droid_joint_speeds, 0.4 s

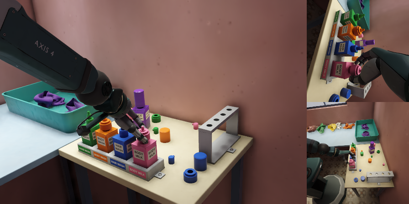R joints -12 -5 135 3 -47, 508 82 917, 41 -36 -84, 67 75 0, 39, tips 15 20 125, 24 74 125, 7 73 125. Torso joints 469. Base. Camera 7 -395 1269, 71 61 -35, 63 -78 -7

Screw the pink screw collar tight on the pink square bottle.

[0.01, 0.01, -0.03, 0.06, 0.06, 0.71, 0.000, 0.016, 0.002, 0.000, -0.010, 0.000, 0.000, -0.015, 0.000, 0.000, 0.000, 0.000, 0.000]
